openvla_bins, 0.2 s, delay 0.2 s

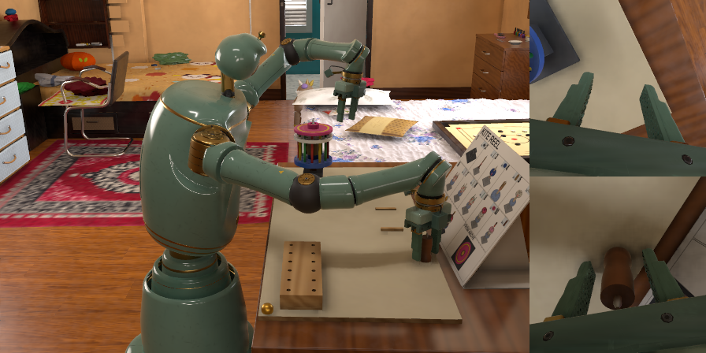R 390 182 1467, 3 94 35, 83 -22 52, 52. L 270 -197 2003, -9 93 36, 72 -19 67, 52. Base. Camera 730, -3 -94 -35

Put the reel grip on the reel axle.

128 128 128 128 128 128 122 128 128 128 128 128 128 120 128 128 128
